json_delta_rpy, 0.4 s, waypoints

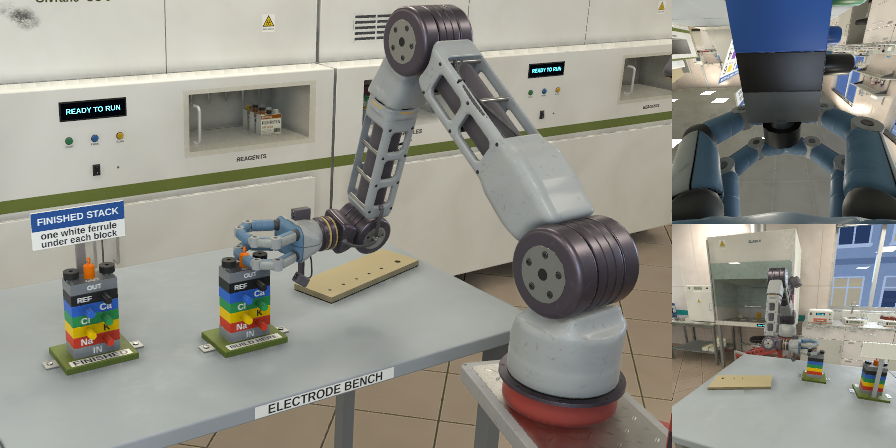R 688 -372 170, 94 33 1, -33 94 0, 9, tips 18 -13 130, 18 12 130, -18 5 129, -18 -5 129. Base. Camera 900 1036 699, -24 -91 -32, -97 25 3

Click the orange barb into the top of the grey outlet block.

{"arm": {"position": {"x": -0.5, "y": 0.9, "z": 0.0}, "rotation": {"roll": 0.0, "pitch": -0.2, "yaw": 0.5}, "grip": 0.09, "thumb": {"thumb_x": -0.5, "thumb_y": -0.6, "thumb_z": 0.1}, "index": {"index_x": 0.0, "index_y": 0.6, "index_z": 0.2}, "middle": {"middle_x": 0.0, "middle_y": 0.8, "middle_z": 0.0}, "ring": {"ring_x": 0.0, "ring_y": -0.6, "ring_z": 0.8}}}
